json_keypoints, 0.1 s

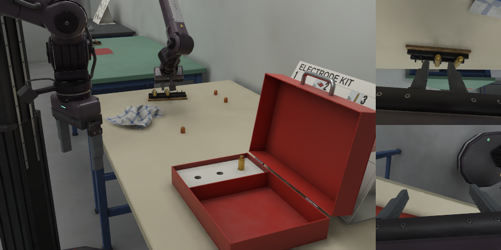R 336 -336 993, 0 0 -100, -87 50 0, 110. L 235 523 897, -26 66 -71, -93 -37 0, 32. Base. Camera 747 -990 1333, -26 90 -35, 96 27 -1
{"right": {"points": [335.8, -336.3, 1112.6, 392.3, -368.4, 992.6, 279.4, -303.9, 992.5]}, "left": {"points": [265.6, 444.4, 981.8, 210.7, 513.8, 896.8, 259.0, 532.8, 896.9]}, "base": [0.0, 0.0, 0.000]}

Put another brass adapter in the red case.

{"right": {"points": [335.6, -336.0, 1112.6, 392.2, -368.2, 992.6, 279.3, -303.7, 992.5]}, "left": {"points": [256.8, 466.3, 960.5, 201.0, 535.3, 875.7, 249.1, 554.8, 875.7]}, "base": [0.1, 0.0, 0.000]}
